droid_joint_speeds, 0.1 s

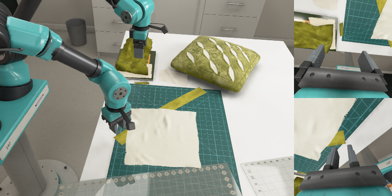R joints -18 39 105 -27 46 78, 609 -116 78, -1 0 -100, -63 -78 1, 26. L joints -11 30 93 -22 62 22, 639 241 201, 0 0 -100, 0 -100 0, 94. Camera 788 -750 798, -8 74 -66, 99 14 3

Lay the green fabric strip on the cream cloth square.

[0.07, 0.12, 0.10, -0.13, -0.21, 0.10, 0.72, 0.00, -0.01, 0.01, 0.00, 0.00, 0.00, 0.00]
